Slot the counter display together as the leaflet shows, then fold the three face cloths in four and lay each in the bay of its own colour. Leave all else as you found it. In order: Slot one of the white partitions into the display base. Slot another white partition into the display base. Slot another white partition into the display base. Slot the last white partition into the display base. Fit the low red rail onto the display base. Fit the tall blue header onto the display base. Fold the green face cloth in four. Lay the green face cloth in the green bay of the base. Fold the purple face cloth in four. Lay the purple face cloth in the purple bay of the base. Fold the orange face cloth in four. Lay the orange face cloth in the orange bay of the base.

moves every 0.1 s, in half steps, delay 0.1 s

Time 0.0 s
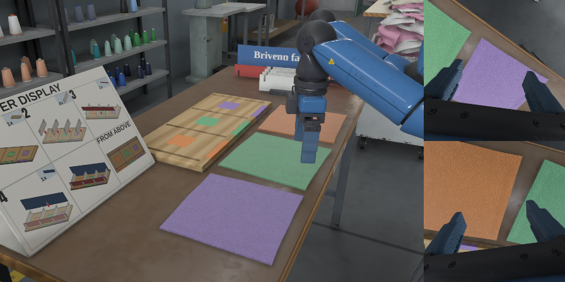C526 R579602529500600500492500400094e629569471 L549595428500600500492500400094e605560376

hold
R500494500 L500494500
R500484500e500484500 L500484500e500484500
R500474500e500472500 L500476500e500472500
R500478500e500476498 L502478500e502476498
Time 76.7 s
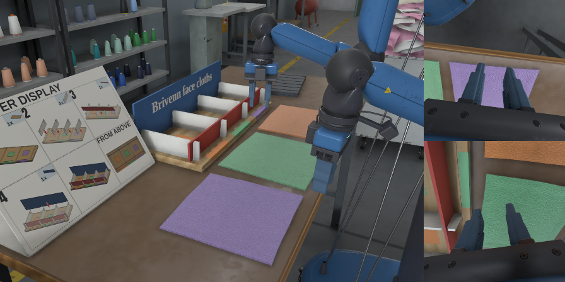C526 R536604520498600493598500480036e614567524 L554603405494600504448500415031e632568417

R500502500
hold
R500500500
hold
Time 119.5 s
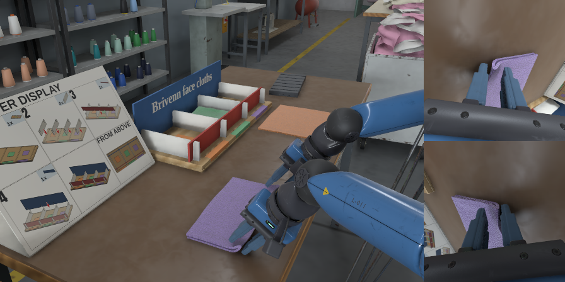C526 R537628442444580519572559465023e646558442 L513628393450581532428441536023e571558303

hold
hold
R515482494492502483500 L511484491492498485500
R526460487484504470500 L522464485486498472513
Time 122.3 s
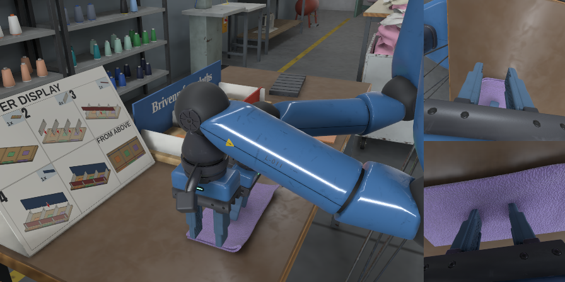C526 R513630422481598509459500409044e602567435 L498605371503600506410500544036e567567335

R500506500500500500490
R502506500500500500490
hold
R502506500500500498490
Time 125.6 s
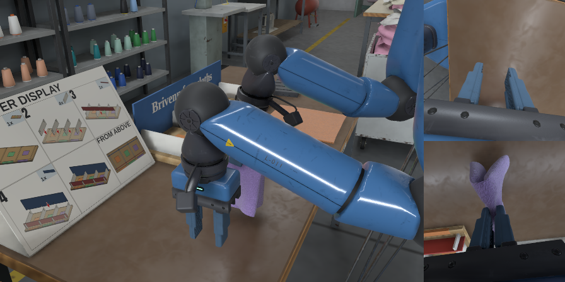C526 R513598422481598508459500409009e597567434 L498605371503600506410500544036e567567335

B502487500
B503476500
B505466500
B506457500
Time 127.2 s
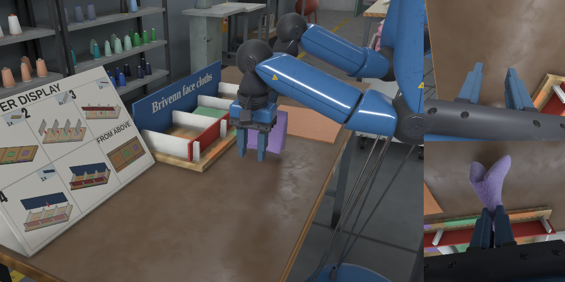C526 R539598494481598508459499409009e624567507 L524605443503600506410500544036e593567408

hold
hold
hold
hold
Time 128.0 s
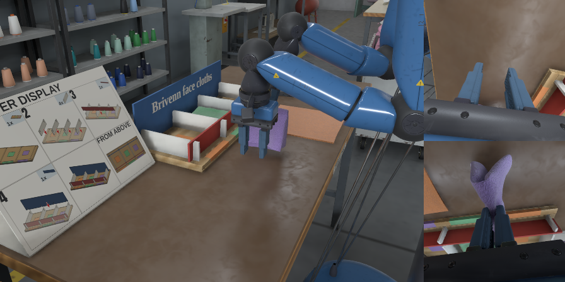C526 R539598496481598508459500409009e624567508 L524605445503600506410500544036e593567409

hold
hold
hold
R491476539
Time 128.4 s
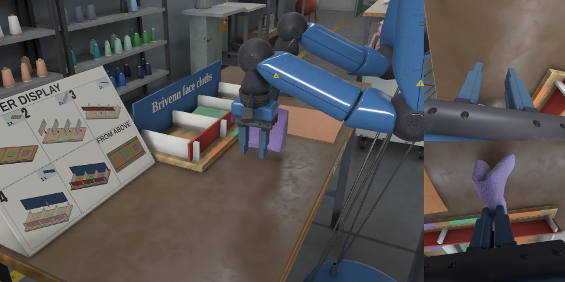C526 R539598495481598509459500409009e624567508 L524605444503600507410500544036e593567409

R479454578
R475446591500502500500
R473446591502502502500
R465448590503502506500
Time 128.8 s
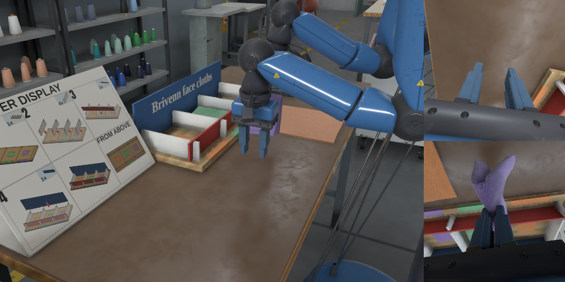C526 R535589511481598508458499409009e617566509 L524605445503600506410500544036e593567409

R455454589503502508500
R442466581
R429480573502500498500
R417492563501500494500
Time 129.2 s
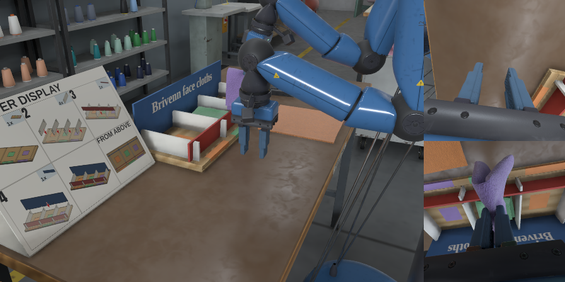C526 R524580530477597509457498410009e603563515 L524605444503600506410500544036e593567409

R410502552499500492500
R421512544
R438518538
R460526539
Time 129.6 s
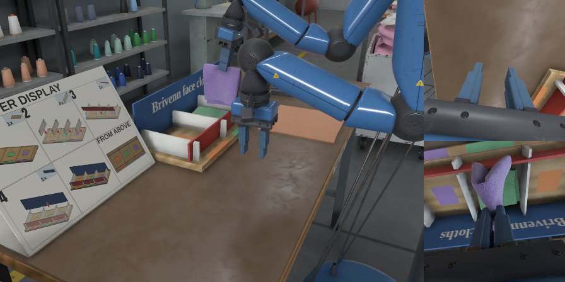C526 R506582541482598508458500409009e587555520 L524606445503600506410500544036e593567409

R478534543
R491540549
R501538551500500502500
R513534552495500503500
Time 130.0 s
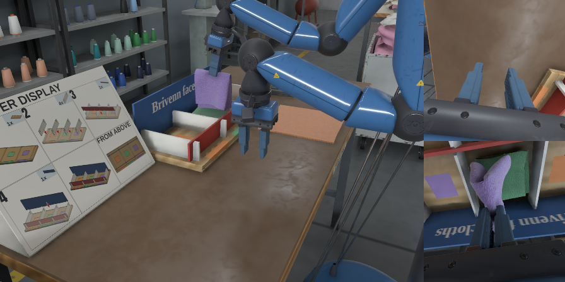C526 R502589552481598508458500409009e586554524 L524605444503600506410500544036e593567409

R521530551494500503500
R525528550494500503500
R528528548491500505500
R528530548489500507500
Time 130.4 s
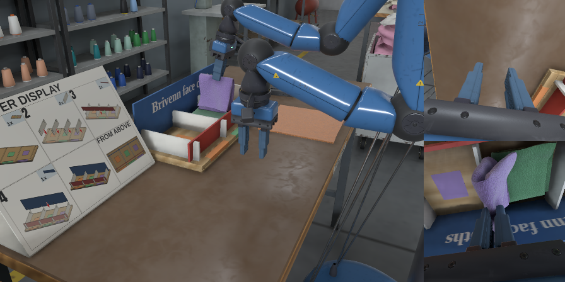C526 R506596563479598504458494410009e591555529 L524605445503600506410500544036e593567409

R526530548487500506500
R524532546485500506500
R524532546485500506500
R522534543485502508500
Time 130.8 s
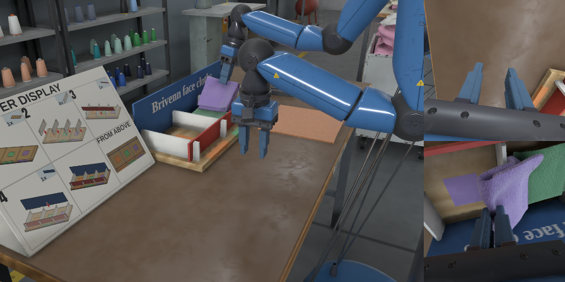C526 R512603574474596493458483411009e594555535 L524605445503600506410500544036e593567409

R521538541485502508500
R521542539485500508500
R521544537485500508500
R519548535494500503500
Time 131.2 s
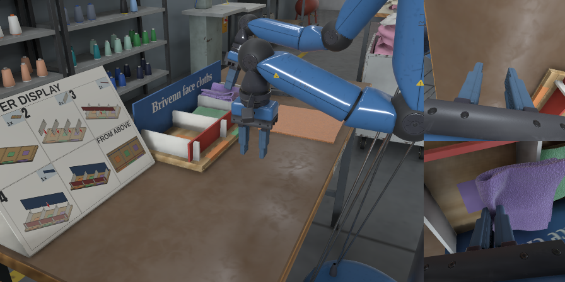C526 R517613583469593482459469414009e596553542 L524605444503600506410500544036e593567409

R519548535504500499500
R519538535519500493500
R517522535528500488513
R511508520519500491500
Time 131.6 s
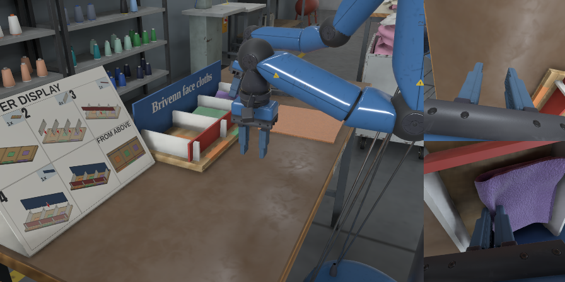C526 R521622591471595488459476412009e595553543 L524605445503600506410500544036e593567409

hold
R502500500502500498500
hold
hold
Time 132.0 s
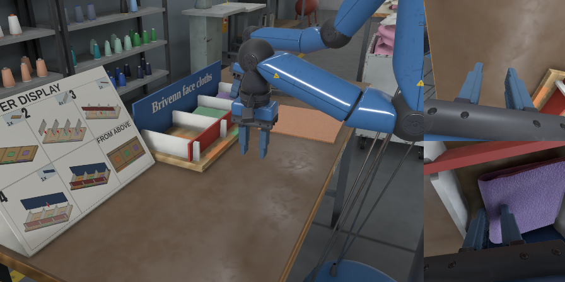C526 R522622592474596494458483411022e595553543 L524605444503600506410500544036e593567409

hold
hold
R503470505
R507440509
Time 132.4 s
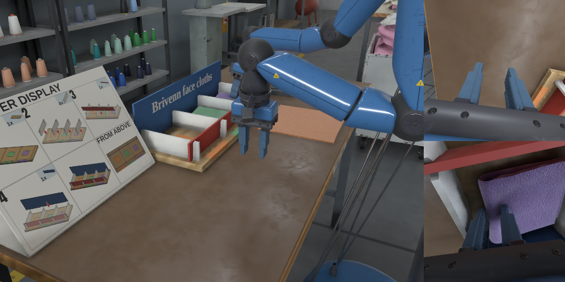C526 R522620593474596494458483411022e596553543 L524605444503600506410500544036e593567409

R514426504504500499500
R523426491509500495514
R542436474513500494500
R559454456513500494500
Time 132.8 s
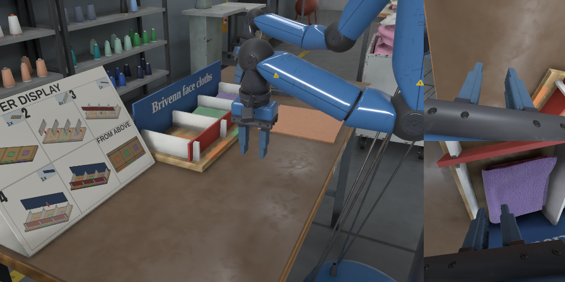C526 R528604591476597500458490410022e601557538 L524605445503600506410500544036e593567409

R568474445511500493500
R573490441509500495500
R575498438507500495500
R569498441507500495500
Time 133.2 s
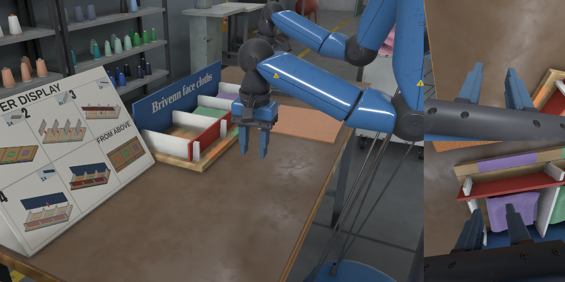C526 R543601578480598507457498410036e614564524 L524605444503600506410500544036e593567409

R543498466
R514500488
hold
hold
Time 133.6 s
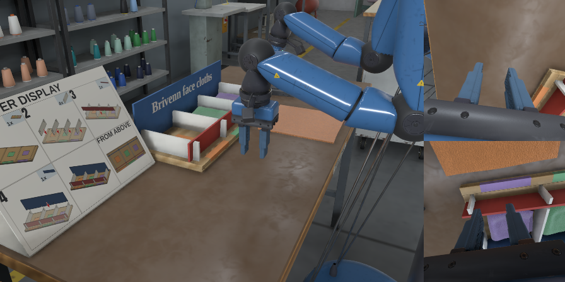C526 R549600573481598509457500410036e619566520 L524605444503600506410500544036e593567409

hold
hold
B500498500
B499492500
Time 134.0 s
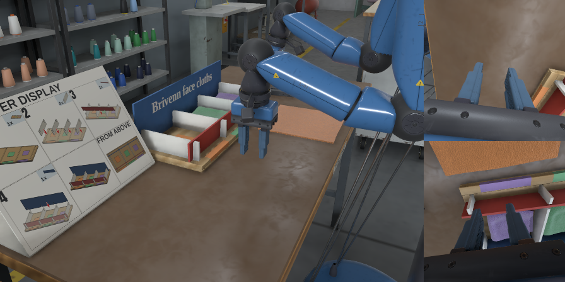C526 R549600574481598509457500410036e619566520 L524605445503600507410500544036e593567409

B498483500
B498474500
B497467501
R505502507 B496461501
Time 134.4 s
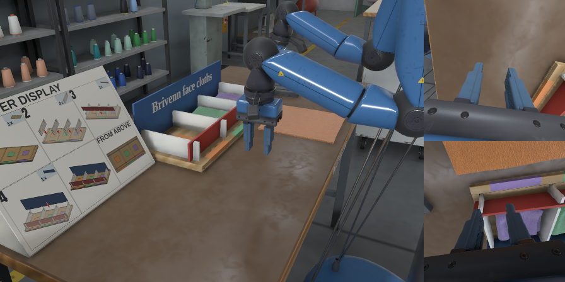C526 R554600582482598509457500410036e625566529 L530606453503600507410500544036e599567418

B495455500
B495451500
B495448501
B495447501
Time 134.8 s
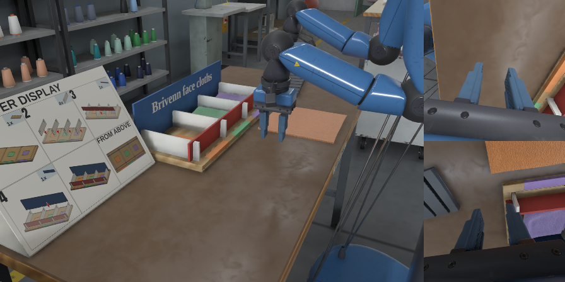C526 R566600600481598509458500409036e637566547 L542605471503600507410500544036e611567436

B495448501
B495450501
B496453501
B496457500
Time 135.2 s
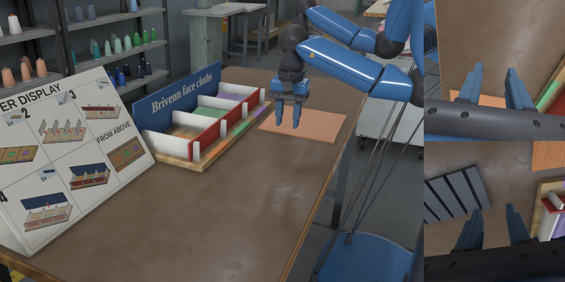C526 R578600619481598509458500409036e649566566 L555605490503600506410500544036e623567455

B496463500
B497471501
B498479501
B499487500
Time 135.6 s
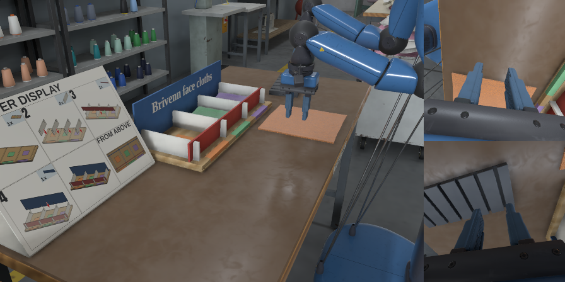C526 R586601631481598509458500409036e656566577 L562605502503600506410500543036e631567466

hold
hold
hold
hold
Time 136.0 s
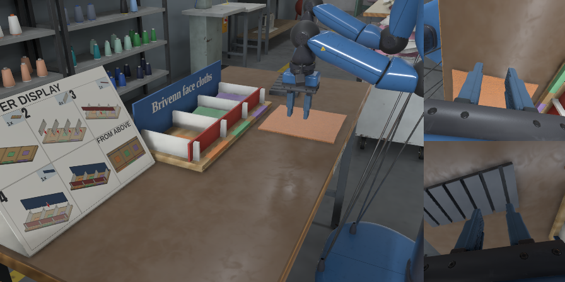C526 R586600631481598509458500409036e657566578 L562605502503600506410500544036e632567467

hold
hold
hold
hold
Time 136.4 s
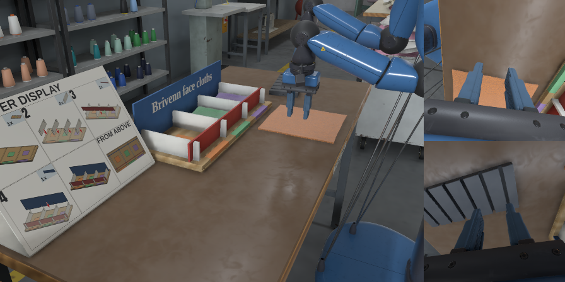C526 R586600631481598509458500409036e657566578 L563605502503600506410500544036e632567467

hold
R503504462500472498500 L508520531
R508512426503442494500 L515538567500502500500
R512514417503432492500 L518544577
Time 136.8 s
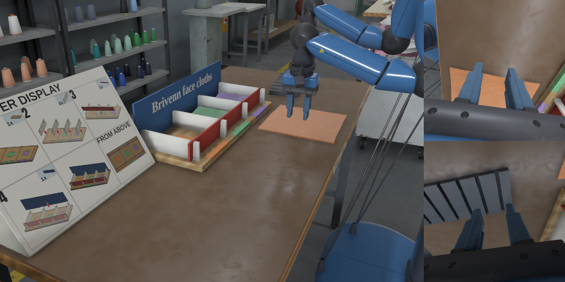C526 R587602623482598506478502402036e660567575 L564610509503600506410500544036e630567466

R510514417501434494500 L518544577
R510514417501434494500 L517546579
R511516419501434494500 L514542573502502498500
R509516422501434494500 L510526546
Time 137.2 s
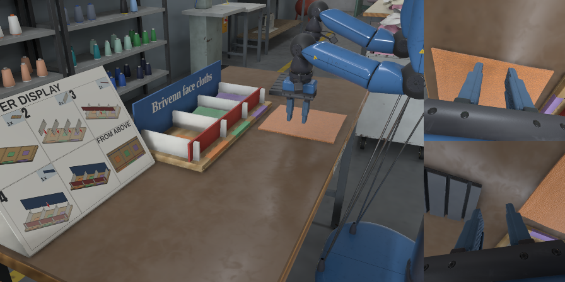C526 R589605605486599499529503404036e666567570 L568620526503600506411500545036e624567468

R508520424501434492500
R511532419501434492500
R512544413501436494500
R512556415501436494500
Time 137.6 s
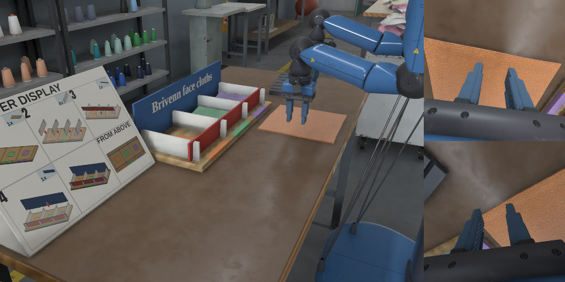C526 R591612587493600495572502431036e671568567 L568621528503600506411500545036e624567469

R511560423501440496500
R508540455500462498500
hold
R498500500
